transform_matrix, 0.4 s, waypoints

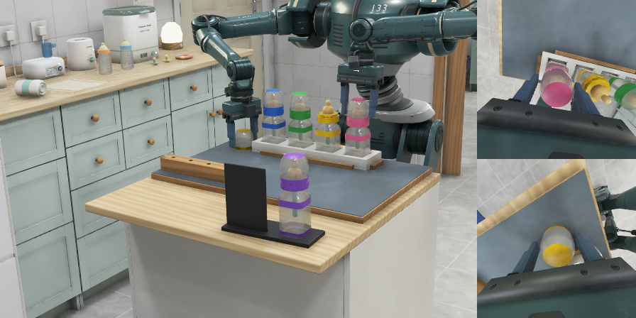R 392 -236 839, 0 1 -100, -96 27 0, 71. L 378 124 962, 10 -1 -99, -1 -100 1, 68. Base. Camera 2009 924 1401, -77 -56 -30, -58 81 -4
right matrix: -0.269 -0.963 0.004 0.392 -0.963 0.269 0.007 -0.236 -0.008 -0.002 -1.000 0.839; gripper: 0.071
left matrix: 0.995 -0.006 0.102 0.378 -0.006 -1.000 -0.006 0.124 0.102 0.006 -0.995 0.962; gripper: 0.068
base: 0.000 0.000 0.000

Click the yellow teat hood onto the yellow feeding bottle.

right matrix: -0.269 -0.963 0.006 0.393 -0.963 0.269 0.009 -0.236 -0.010 -0.003 -1.000 0.835; gripper: 0.051
left matrix: 0.995 0.072 0.073 0.375 0.072 -0.997 0.004 0.142 0.073 0.001 -0.997 1.025
